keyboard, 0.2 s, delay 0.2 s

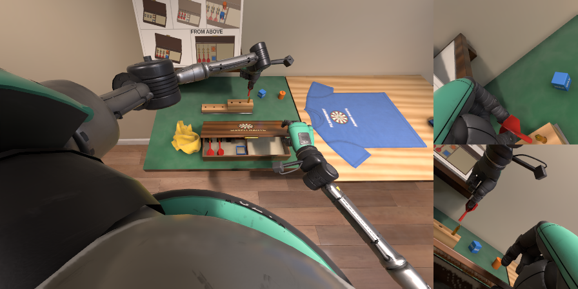R 248 482 336, -2 78 62, -1 -62 78, 16, tips 15 25 124, 15 68 125, 6 43 74, -10 40 66, -21 39 60. L 150 474 585, 1 100 3, 0 3 -100, 0, tips 15 -40 123, 18 -54 125, 7 -44 65, -10 -41 57, -21 -40 52. Base. Head 24 59. Camera 637, 0 86 50, 100 0 0

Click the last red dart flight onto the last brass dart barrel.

R> x2 L> little 0 -1 -1
